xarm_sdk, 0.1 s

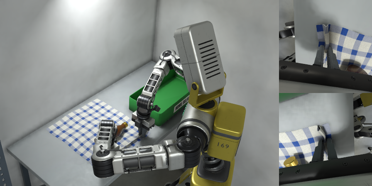R 322 -132 13, 0 0 -100, -92 38 0, 11. L 416 94 14, 0 0 -100, 92 -39 0, 11. Base. Camera -32 1127 1262, 23 -76 -60, -94 -32 5
right.set_servo_cartesian([322.0, -131.8, 13.5, 179.7, 0.0, -112.4])
right.set_gripper_position(83)
left.set_servo_cartesian([416.5, 93.9, 13.5, -179.8, -0.2, 67.1])
left.set_gripper_position(81)
base.move(0.0, 0.0, 0.0)

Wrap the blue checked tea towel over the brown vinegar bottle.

right.set_servo_cartesian([327.4, -134.6, 10.4, 180.0, 0.1, -112.4])
right.set_gripper_position(45)
left.set_servo_cartesian([420.5, 92.3, 11.5, -179.8, -0.2, 67.1])
left.set_gripper_position(37)
